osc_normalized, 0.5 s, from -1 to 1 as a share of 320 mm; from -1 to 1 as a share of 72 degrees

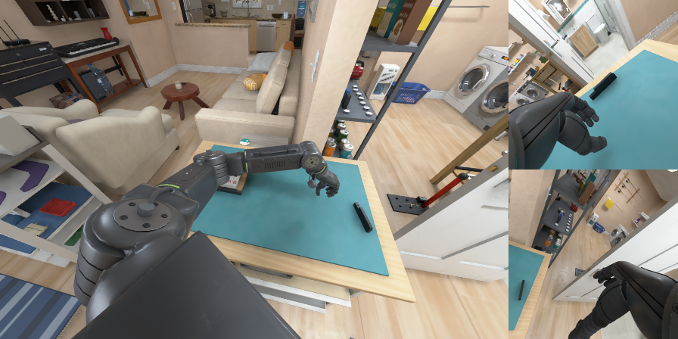R 518 -218 1412, 0 0 -100, 100 0 0, 81, tips 13 -10 103, 18 89 104, 3 90 105, -11 90 102, -24 88 86. L 566 110 914, -1 1 -100, -64 77 1, 25, tips 12 -20 105, 18 -58 105, 4 -58 105, -10 -58 102, -23 -60 92. Base. Head 42 46. Camera 114 54 1433, 52 46 -72, 67 -74 0

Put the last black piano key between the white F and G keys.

[0.000, -0.004, -0.001, 0.000, 0.000, 0.000, -1.00, 0.000, 0.000, 0.000, 0.000, 0.000, 0.000, 0.000, 0.000, 0.000, 0.000, 0.000, 0.000, 0.000, 0.000, 0.000, 0.121, -0.369, -0.020, -0.005, 0.001, 0.041, 0.37, 0.000, 0.000, 0.000, 0.000, 0.000, 0.000, 0.000, 0.000, 0.000, 0.000, 0.000, 0.000, 0.000, 0.000, 0.000, 0.000, 0.000, 0.000, 0.000, 0.000]
